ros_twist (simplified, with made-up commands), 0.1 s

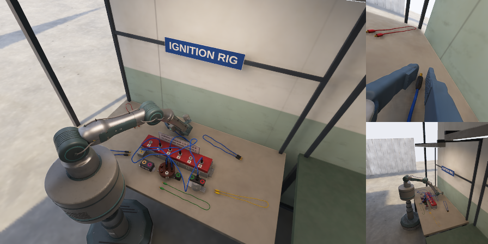R 623 -359 42, 69 58 -42, 67 -73 9, 20. Base. Camera -488 -532 1179, 70 4 -71, 7 -100 2

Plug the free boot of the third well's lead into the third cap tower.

twist: {linear: {x: 0.003, y: 0.008, z: -0.051}, angular: {x: 0.00, y: 0.00, z: 0.00}}
gripper: {position: 0.020}
cmd_vel: {linear: {x: 0.000, y: 0.000}, angular: {z: 0.00}}
